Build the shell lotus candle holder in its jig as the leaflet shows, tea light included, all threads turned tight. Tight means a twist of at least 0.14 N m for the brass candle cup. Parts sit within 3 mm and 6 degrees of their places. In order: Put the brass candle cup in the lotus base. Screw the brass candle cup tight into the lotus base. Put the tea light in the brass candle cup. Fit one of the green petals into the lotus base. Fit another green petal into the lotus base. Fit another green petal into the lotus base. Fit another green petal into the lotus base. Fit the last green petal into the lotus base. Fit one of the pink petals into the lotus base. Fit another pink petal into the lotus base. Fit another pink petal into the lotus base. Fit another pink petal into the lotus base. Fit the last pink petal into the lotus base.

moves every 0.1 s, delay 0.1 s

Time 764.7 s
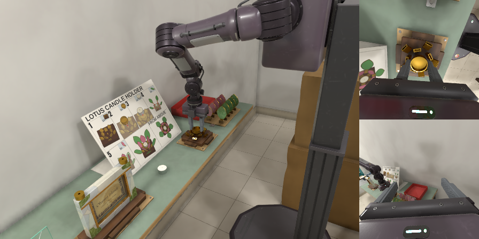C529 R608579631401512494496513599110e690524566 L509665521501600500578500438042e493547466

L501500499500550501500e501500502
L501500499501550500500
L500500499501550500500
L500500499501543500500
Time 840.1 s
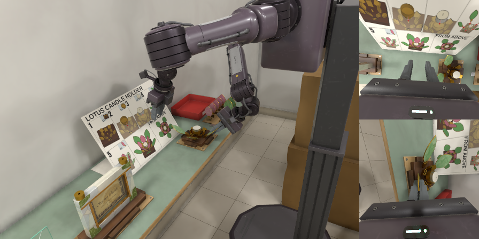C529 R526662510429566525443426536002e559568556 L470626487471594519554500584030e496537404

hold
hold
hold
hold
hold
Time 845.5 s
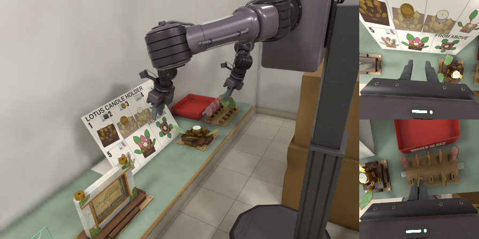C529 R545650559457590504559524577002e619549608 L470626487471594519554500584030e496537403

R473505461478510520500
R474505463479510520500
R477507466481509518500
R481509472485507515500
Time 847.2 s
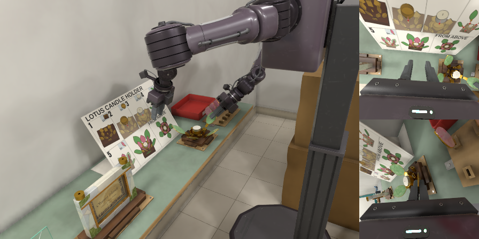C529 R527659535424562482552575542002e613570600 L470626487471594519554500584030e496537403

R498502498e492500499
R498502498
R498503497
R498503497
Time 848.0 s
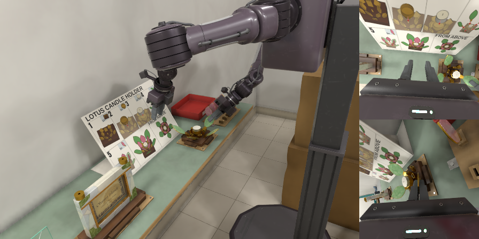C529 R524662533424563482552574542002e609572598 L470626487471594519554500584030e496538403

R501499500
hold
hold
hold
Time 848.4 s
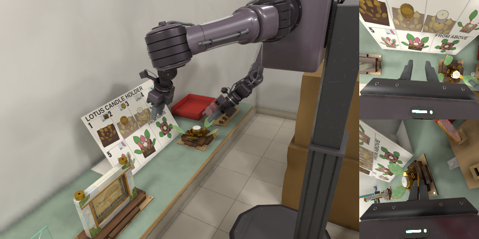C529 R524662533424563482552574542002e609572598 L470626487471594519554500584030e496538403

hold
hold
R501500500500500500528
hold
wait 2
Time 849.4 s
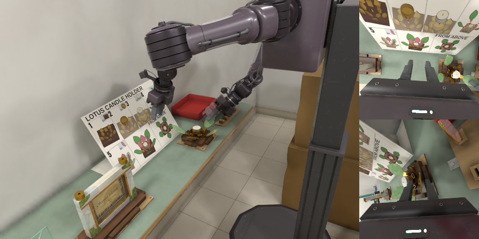C529 R524662533424563482552574542030e609572598 L470626487471594519554500584030e496538403

R511489508
R517484513
R522480516500500500494
R526481521505498496500
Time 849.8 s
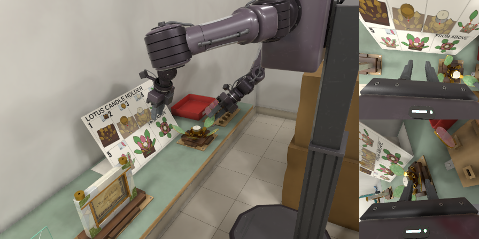C529 R529657537424563482552574542030e617566602 L470626487471594519554500584030e496538403

R529486526512494490500e532473512
R530490531516492486500e528469511
R532492535519491483500e519468509
R530493539521490481500
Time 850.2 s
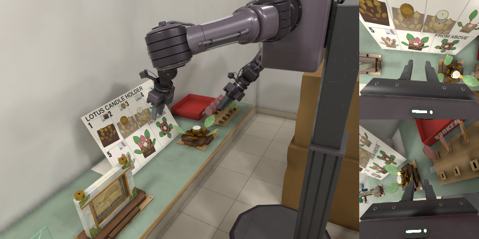C529 R542651550437577489558556559024e628553607 L470626487471594519554500584030e496538403

R529493544521489480500
R526493548520490481500
R524494548520491483500
R518497539516493487500
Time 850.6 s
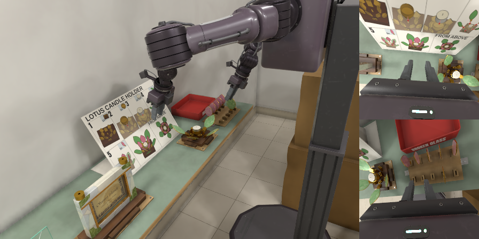C529 R554648569461592507557518580024e632545608 L470626487471594519554500584030e496538403

R512503526510496491500
R506504514506498494500
R503502505
hold
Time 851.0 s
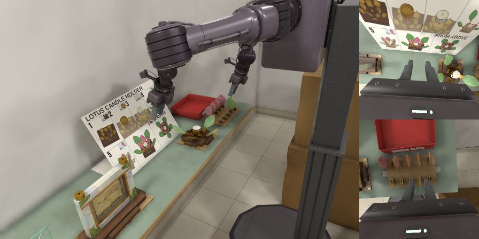C529 R558649579471594518553500585024e630544609 L470626487471594519554500584030e496538403

R501500500500500500500
hold
hold
R501509499
R501518499
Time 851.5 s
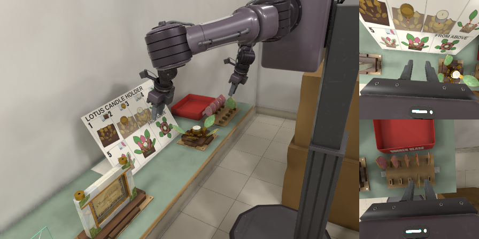C529 R558651579471594518553500585024e629545609 L470626487471594519554500584030e496537403

R501523499e487507500
R501523500
R501520500
R501516499
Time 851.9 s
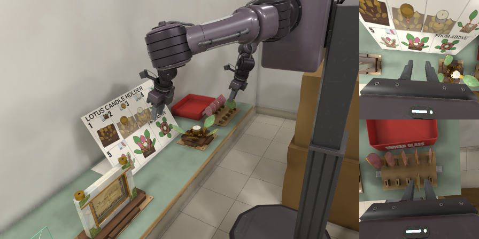C529 R558660579471594518553500585024e625548608 L470626487471594519554500584030e496538403

R501509499
R501503499500500500476
hold
R501500500
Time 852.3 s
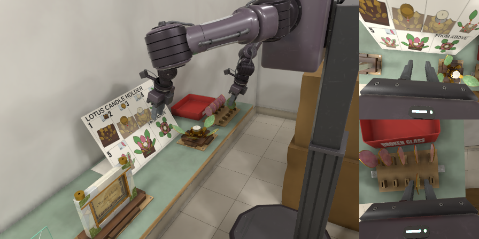C529 R558663579471594518553500585024e623550608 L470626487471594519554500584030e496538403

hold
hold
hold
R501498500
R501490500
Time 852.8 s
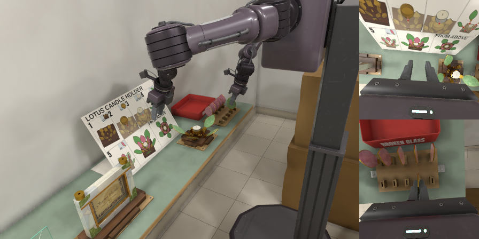C529 R558663579471594518553500585002e624550608 L470626487471594519554500584030e496538403

R501480499
R500471499
R496467497498498500500
R486469491494494500500
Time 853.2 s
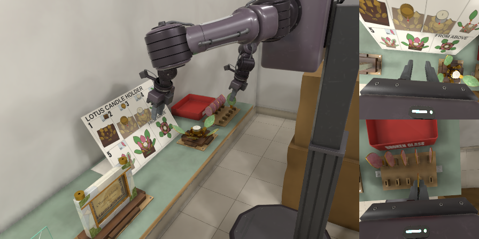C529 R558654578471594518553500585002e628545609 L470626487471594519554500584030e496538403

R475475484489489499500
R465484477485484498500
R458492473482481498500e464496501
R455496471481481499500
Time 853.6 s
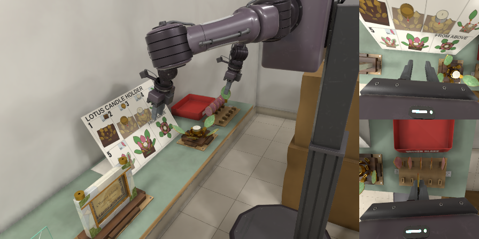C529 R545645571472596495536516592002e619542609 L470626487471594519554500584030e496537403

R455498471480481500500
R457501471480481501500
R457502472480481503500
R457505473480482504500
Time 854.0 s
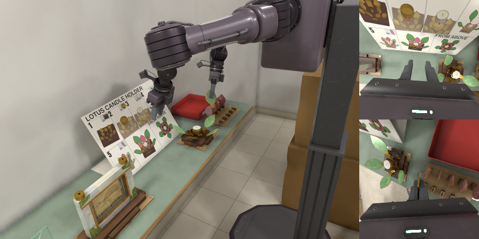C529 R523645557480587455505546588002e600546606 L470626487471594519554500584030e496537403

R458509474480482504500
R460510476480484504500
R464511479482486504500
R475515484487490504500
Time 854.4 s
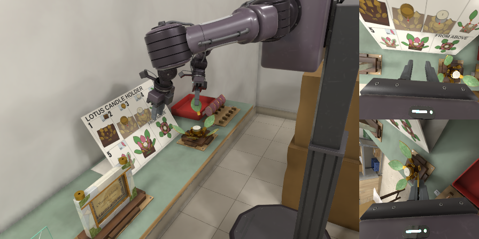C529 R507649547489571430484568572002e577556591 L470626487471594519554500584030e496537403

R485517489493494503500
R495517495497497502500
R500515498
R502509500
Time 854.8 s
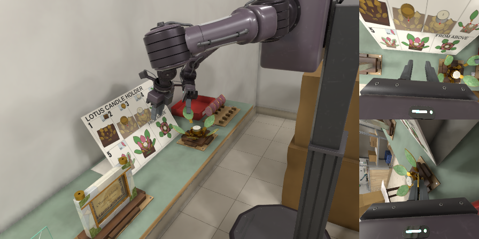C529 R500657543494563423475574562002e568563579 L470626487471594519554500584030e496537403

hold
hold
hold
hold
hold
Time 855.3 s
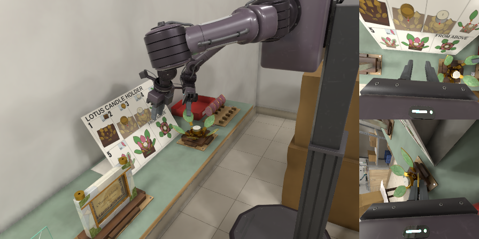C529 R500658543493563423476574563002e568563578 L470626487471594519554500584030e496537403

hold
R503499500
R504499501
hold
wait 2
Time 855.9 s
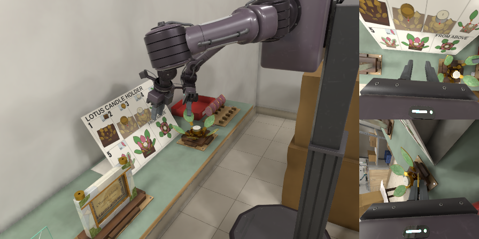C529 R501658543493563423476574563002e569563579 L470626487471594519554500584030e496537403

R502499499499500500500
R502500499
R502501498
R502501498
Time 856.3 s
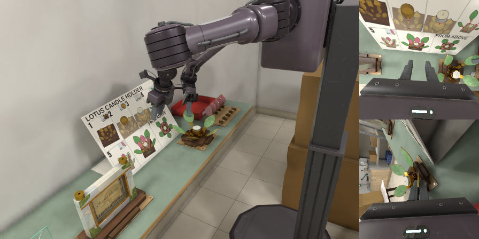C529 R501659543493563422476575562002e568564578 L470626487471594519554500584030e496537403

R503501497
R503502497
R504502497
R504502496
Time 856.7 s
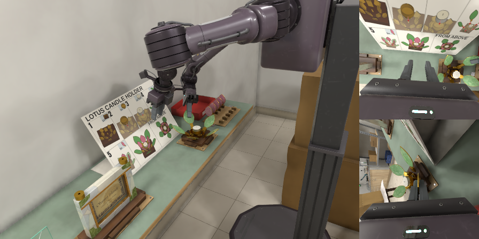C529 R501660542493563422476574562002e569565577 L470626487471594519554500584030e496537403

R503502496
R503503496
R504503496
R504503496
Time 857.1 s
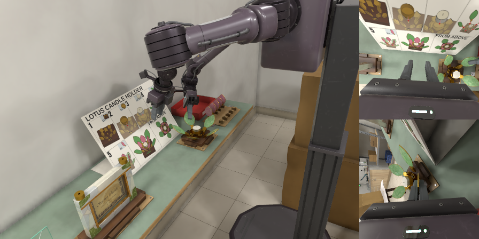C529 R502662540493563422476575562002e569566577 L470626487471594519554500584030e496537403

R503502496
R503502497
R503501498
R502499500
hold
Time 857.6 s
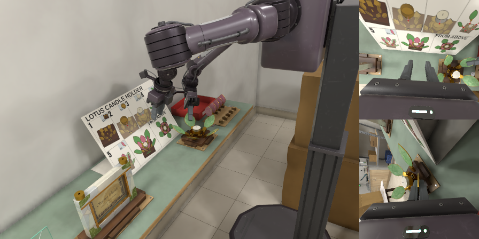C529 R502662539493562422476575562002e569566577 L470626487471594519554500584030e496537403

hold
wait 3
R502499500500500500528
hold
hold
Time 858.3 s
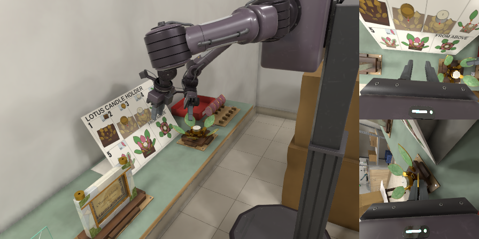C529 R502662539494563422476575562002e569566576 L470626487471594519554500584030e496537403

hold
hold
hold
R503498500
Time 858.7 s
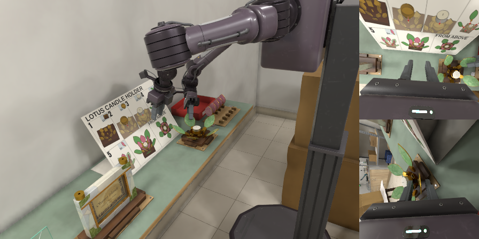C529 R502663539494563422476575562030e569566576 L470626487471594519554500584030e496537403

R505494507
R508489516
R512485524
R516483528501501500494
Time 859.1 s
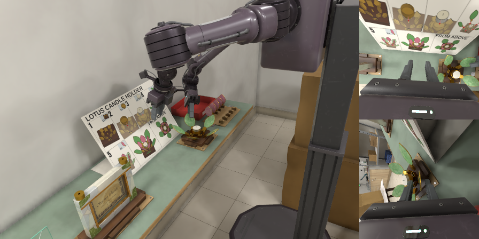C529 R504660544493563422476574562030e571563582 L470626487471594519554500584030e496537403

R522487532507507499500
R529492535514514498500e551488542
R534494538519519498500e562489541
R537494539521521498500
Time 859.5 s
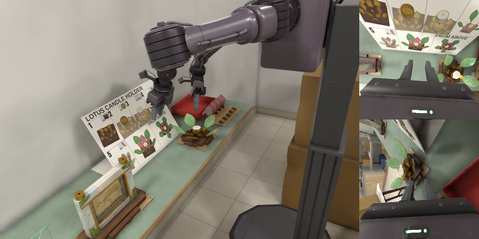C529 R516655561482576438491561579024e592557600 L470626487471594519554500584030e496537403

R536494538521522498500
R536495539522522498500
R536496540522522498500
R537495540522522498500
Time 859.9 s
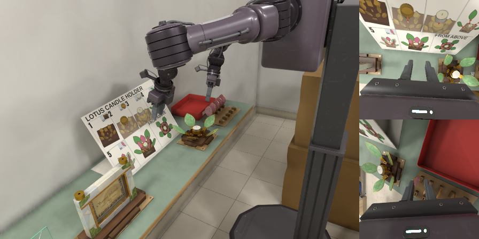C529 R530653576470590470518536592024e617550608 L470625487471594519554500584030e496537403

R537495539521521497500
R537495538521520497500
R529499530517516498500
R519505519511510499500
